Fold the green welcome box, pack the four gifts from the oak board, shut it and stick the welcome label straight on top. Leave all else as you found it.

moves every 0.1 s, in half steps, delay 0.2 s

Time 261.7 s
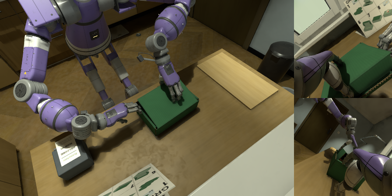C552 R466663352547584527572446543068t515506624i521588625m504588625r488588622e366627363 L509653374500600500449500586089t516504625i521401625m504398624r488407621e535586458

L500514503i500510502
L499516504508500506500t500489502i500507502m500507501r500498500
L495518511510500507500t499500500i500500501m500502501r500493500
L486516524514500508500t499507499i500496500m500499501r500491500
L476512537516500509500t499508498i500497499r500492500e500490503
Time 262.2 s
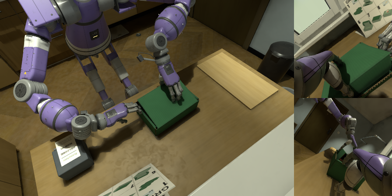C552 R466663352547584527572446543068t515506624i521588625m504588625r488588622e366627363 L508653375499600501449499586089t516502626i521400626m504397624r488406621e535587459

L471508541513500509500i500497499m501500501r500495500
L472510539510500507500m501503501
L479510534507500505500
L484506526507500505500m500504500
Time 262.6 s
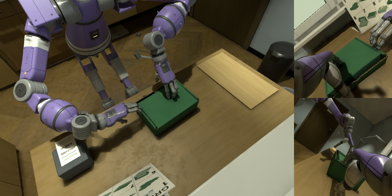C552 R466663352547584527572446544068t515506624i521588625m504588625r488588622e366627363 L503655383495600509449490585096t515509624i521399626m504393625r488396622e535586460

L491506513m500504500
L498504503
Li500499500m500503501
Ri499489501
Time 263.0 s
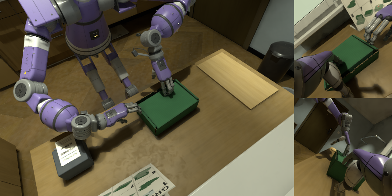C552 R466663352547584527572446544068t515506624i521588625m504588625r488588622e366627363 L500655387493599511449487585096t515510624i521397625m504396625r488396622e536586462

hold
Re507510505
Re510524514
Ri499489500m500492500e514532522
Re517534524 Lm500503501
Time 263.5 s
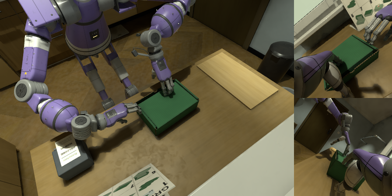C552 R466663352547584527572446544068t515506624i521589626m504589626r488588622e367629365 L500655387493599511449487585096t515510624i521397625m504396625r488396622e536586462

Re519534525
R504522505t500504500i500494500m500498500r500496500e517530521 L501500498t500493501i500505500m500505500r500505500
R506500509t500510500i500492500m500499500r500490500 L502488497t500487501i500511501m500510500r500510500
R508490510t500511500i500489500m500501500r500488500 L505478496502504501500t500486501i500512500m500512500r500512500
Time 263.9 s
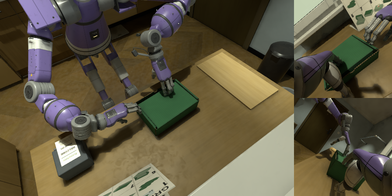C552 R466663352547584527572446544067t515506624i521588626m504588625r488588622e370636369 L500655387493599511449487585096t515509624i521398625m504398626r488397622e536586462

R507498507t500511500i501489500m500501500r500488500 L511480498500514500500t500494500i500505500m500501500r500506500
R500514503t500510500i500489500r500489500 L518488503500524500500t501488501i500507501m500504500r500506500
R499528502t500509500i500488500r500495500 L523496502500530500500t500499500i500502500m500504500r500503500
R497534500t500502500i500488500r500496500 L524496500500536500500t500499500i500503500m500505500r500504500e505488528
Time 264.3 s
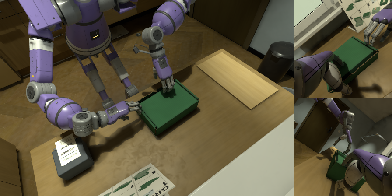C552 R467661353544586526574449544052t515518625i521581626m504588625r488575622e370636369 L501652387494599512455486588074t515496625i521409626m504406626r488407622e536584463

R499536502t500503500i500491499 L524496500500538500500t500501500i500498500m500501500e505484528
R504528505i500493499 L527494500499538502500t501481498i500508500m500505499
R510504510i500493499 L528496502499536502500t500501500i500501500m500502500
R505482511i500489500 L528496502500536500500t500490499i500508500m500506500
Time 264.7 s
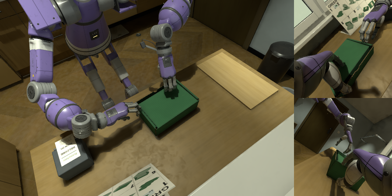C552 R466662353546585527573447543049t515523625i521586626m504589625r488569622e370636370 L506651388498599513479486597068t515493625i521411626m504410625r488411622e537582469

R483464503i500488500m500501500 L526496501500538500500t499511499i500496499m500499500
R459452493496504502500t500499500m500499500r500503500 L523494502500538500500t500507499
R445452491499512502500t501509498i500498499m500496500r500508500 L523492502500538500500
R445462491500520500500t501500500i500499500m500499500r500501500 L525494503500538500500t500504500
